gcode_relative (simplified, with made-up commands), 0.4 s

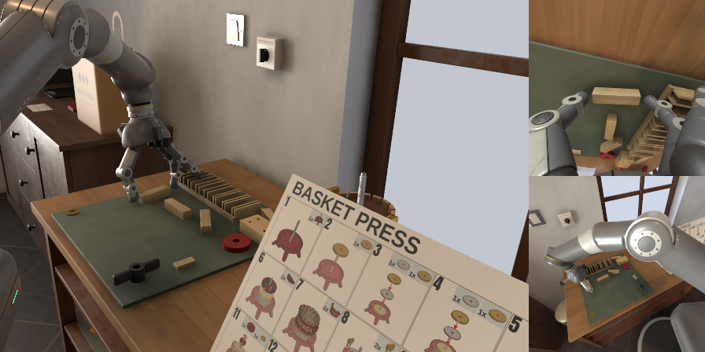R 374 606 840, 11 -17 -98, 84 54 -1, 96, tips 0 -61 176, 30 124 157, 0 59 178, -30 119 162. Base. Camera 345 -508 1316, 25 89 -38, 97 -26 3

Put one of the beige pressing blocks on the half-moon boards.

G91 G1 X0.3 Y-0.7 Z-0.4 A0.0 B0.0 C0.0 S65.4
M100 (thumb) 0.0 6.4 0.0
M100 (index) 0.0 1.8 -2.4
M100 (middle) 0.0 -20.9 0.2
M100 (ring) 0.0 2.6 -1.0
